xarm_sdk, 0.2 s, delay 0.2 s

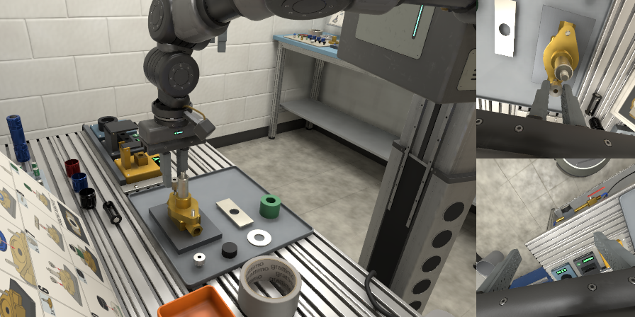R 412 -330 1129, 0 0 -100, 0 100 0, 110. L 583 59 953, 0 0 -100, 96 29 0, 18. Base. Camera 656 652 1325, -28 -83 -48, -96 29 6
right.set_servo_cartesian([412.3, -330.0, 1129.1, -180.0, 0.0, 180.0])
right.set_gripper_position(850)
left.set_servo_cartesian([582.8, 58.9, 953.5, -179.9, 0.0, 107.0])
left.set_gripper_position(142)
base.move(0.0, 0.0, 0.0)

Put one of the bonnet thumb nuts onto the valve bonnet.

right.set_servo_cartesian([412.1, -330.2, 1129.1, -180.0, 0.0, 180.0])
left.set_servo_cartesian([582.2, 59.5, 948.2, -179.9, -0.1, 130.9])
left.set_gripper_position(0)
base.move(0.2, 0.0, 0.0)
